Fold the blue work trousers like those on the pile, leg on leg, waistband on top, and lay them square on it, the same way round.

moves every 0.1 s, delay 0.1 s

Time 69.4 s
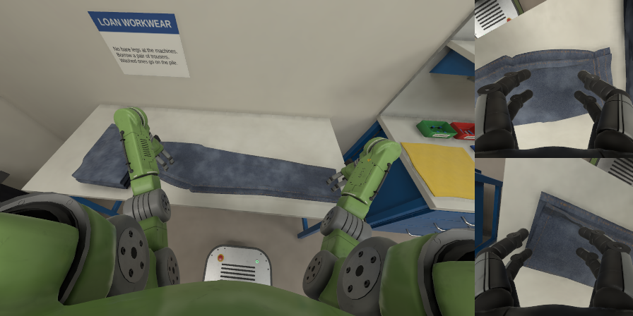C556 R622673336495600497403495476075t519455647i518545647m482545646r482455647e578624277 L412657356501600497410502543071t519544647i518457646m482457646r482543646e439614288

R503503511501514500500 L483496515502485501500
R503503512501514500500 L483496515502485501500i500498500m500498500r500502500
R503504512501514500500 L482496515501485501500
R503504511501514500500 L482497515501485500500t500501500i500498500m500498500r500502500
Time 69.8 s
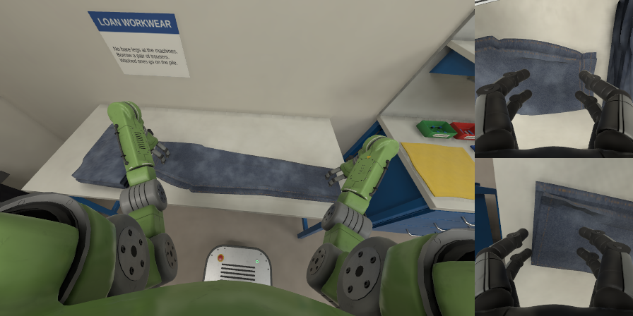C556 R623675340494600499400494493076t519454647i518546647m482546646r482454647e580625280 L406656362500600499403501525074t519545647i518455646m482455646r482545646e436614293

R502504509501511499500 L485498512502488500500
R501503506501508499500 L489498509502491501500
R500501503500504500500 L495499504501495501500
R500500500
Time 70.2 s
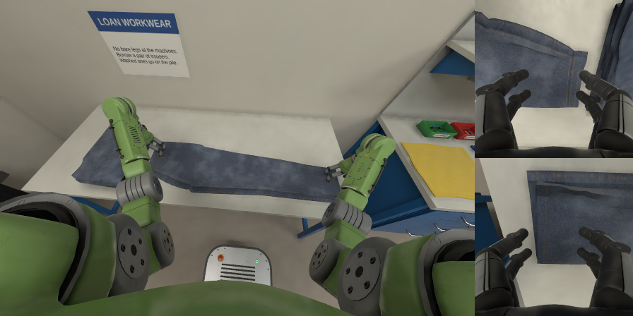C556 R624676344495600500400495508076t519454647i518546647m482547646r482454647e581625282 L400655367500600500400500509076t519546647i518454646m482454646r482546646e432612299

L500499498
hold
hold
R500499499
hold
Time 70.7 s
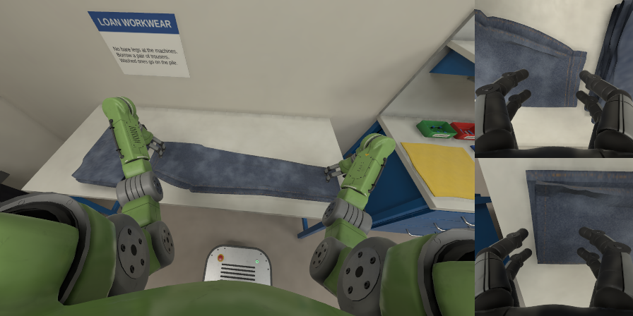C556 R624677344495600500400495508076t519454647i518546647m482547646r482454647e582625283 L400655367500600500400500509076t519546647i518454646m482454646r482546646e432613299

hold
R500499498
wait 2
R500499499
R500501499
R500504498
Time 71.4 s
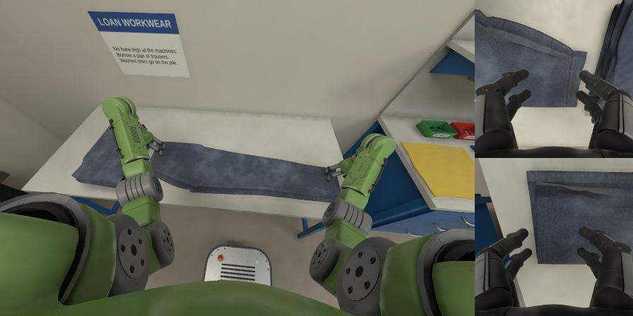C556 R624676344495600500400495508076t519454647i518546647m482547646r482454647e582625283 L400655367500600500400500509076t519546647i518454646m482454646r482546646e432613299

R500508497
R500511497501501500500
R499514496
R499515496
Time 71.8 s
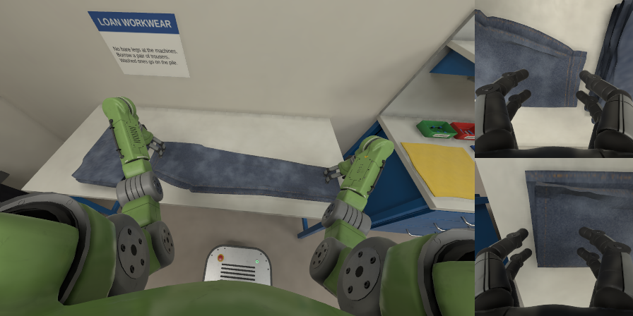C556 R624680343495600500401495509076t519454647i518546647m482547646r482454647e581626282 L400655367500600500400500509076t519546647i518454646m482454646r482546646e432613299

R499513496
R499510497
R500506498
hold
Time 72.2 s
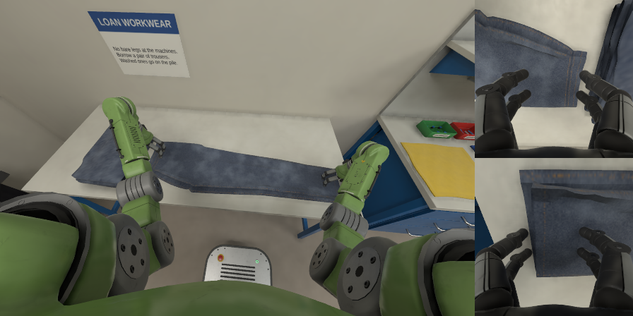C556 R624685342495600501401494509076t519454647i518546647m482547646r482454647e581629280 L400655367500600500400500509076t519546647i518454646m482454646r482546646e432613299

hold
hold
R500501499
R500502499
R500503499
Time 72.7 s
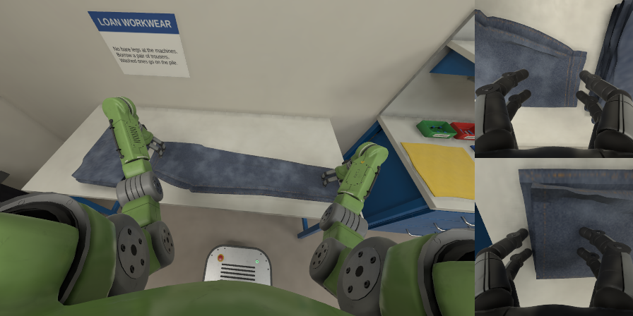C556 R624686342495600501401495509076t519454647i518546647m482547646r482454647e581629280 L400655367500600500400500509076t519546647i518454646m482454646r482546646e432613299

R500503499
R499503499
R499503499
R499503499
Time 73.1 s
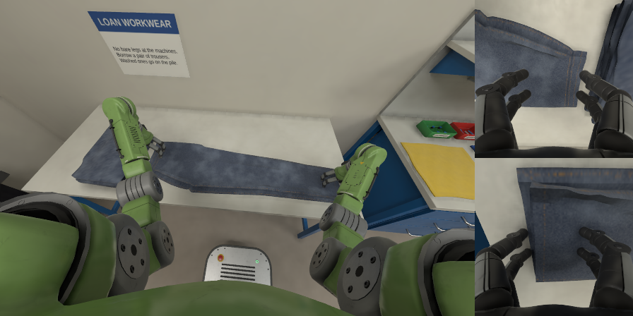C556 R624688342494600501401494509076t519454647i518546647m482547646r482454647e581629280 L400655367500600500400500509076t519546647i518454646m482454646r482546646e432613299

R500503499
R500503499r500500499
R499503499i500500499m500499500
R499503499
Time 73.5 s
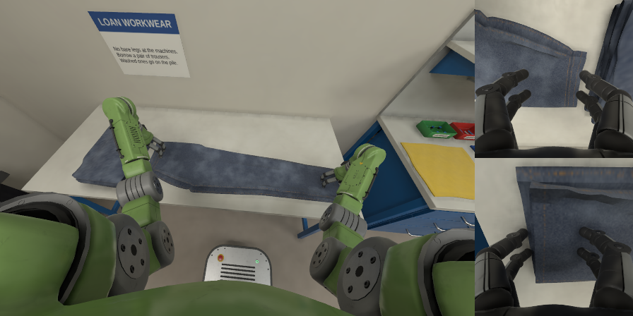C556 R624689343495600501401495509077t519454647i518546647m482547646r482454646e581630281 L400655367500600500400500509076t519546647i518454646m482454646r482546646e432613300

Rr500499500
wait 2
R499503499i500498501r500502501
R497503499t500511499i500483499m500483499r500517499
R496503499t500522497i500468495m500468495r500532495
R496503499t500530494i500458489m500458489r500542489
R497502499t500528493i500462488m500462488r500536488
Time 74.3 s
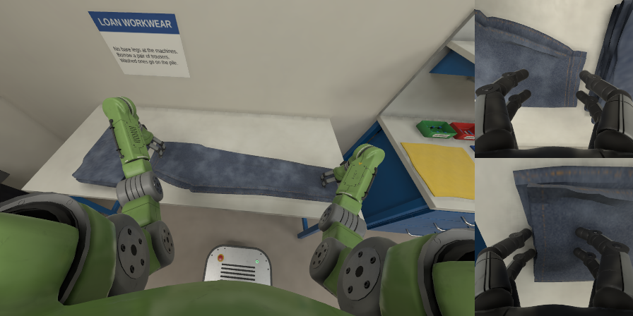C556 R623689343495600501401495509056t519463646i518535645m482535646r482467645e580630280 L400655367500600500400500509076t519546647i518454646m482454646r482546646e432613300

R497501499t500517496i500479494m500479494r500519494
R497501499t500506499i500494500m500493499r500507499
R496501498t500494503i500508504m500505503r500495504
R496502498t500488504i500517506m500514505r500486505
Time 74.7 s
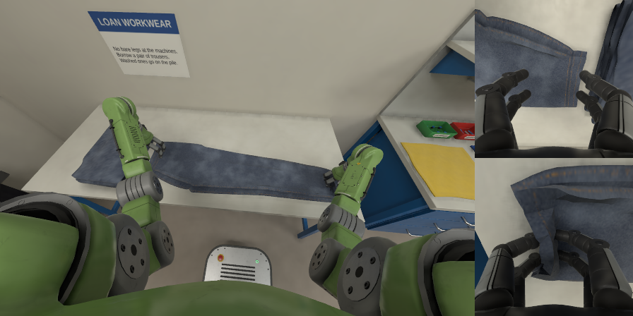C556 R622689343495600501401495509005t519486642i518507639m482510640r482490640e579630280 L400655367500600500400500509076t519546647i518454646m482454646r482546646e432613299

R496502499t500485505i500523507m500520506r500481506
R496501500t500492503m500516505r500486504
R495502499t500495502i500514504m500513504r500494502
R495503498t500500501i500502501m500502501r500502500
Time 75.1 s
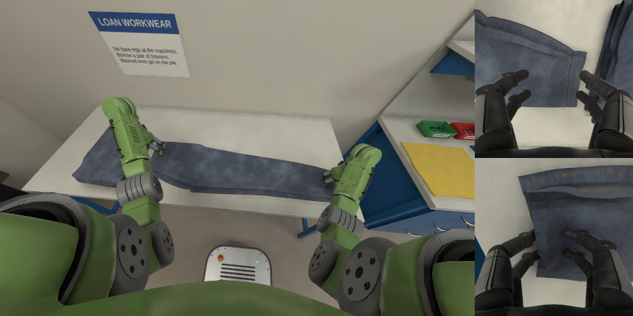C556 R621689343495600501401495509034t519473646i518523645m482524645r482473646e579631280 L400655367500600500400500509076t519546647i518454646m482454646r482546646e432613300

R495504498t500510497i500487497m500487497r500515496
R496504499t500520493i500473490m500473490r500528489
R496503499t500527488i500464483m500464483r500536482
R497502499t500521491i500471486m500471486r500529486
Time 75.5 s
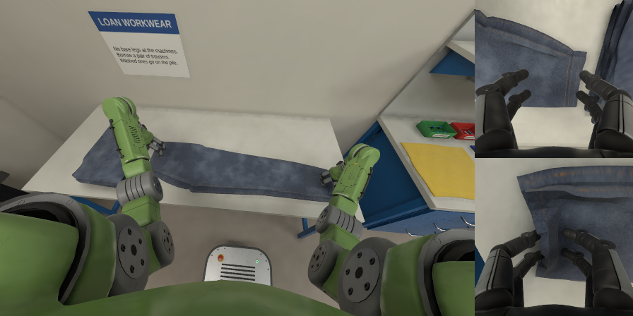C556 R619689343494600501401494509018t519481644i518515643m482515643r482485643e578631279 L400655367500600500400500509076t519546647i518454646m482454646r482546646e432613300

R496502499t500516494i500479490
R496502499
R495503499t500517493i500478489m500476488r500526488
R495503499t500518492i500477488m500475487r500527487
